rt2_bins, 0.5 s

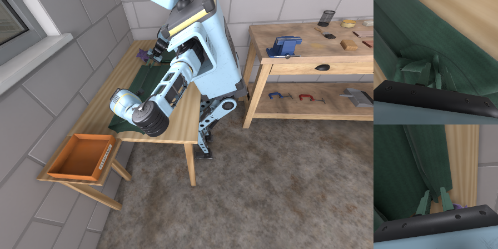R 466 -244 828, 64 -1 -77, 77 0 64, 24. L 374 263 838, -8 -52 -85, -47 77 -42, 26. Base. Camera -24 893 1481, 13 -62 -77, -99 -11 -8

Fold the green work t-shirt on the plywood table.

0 115 128 133 128 138 128 192 117 134 132 128 128 129 188 128 128 128
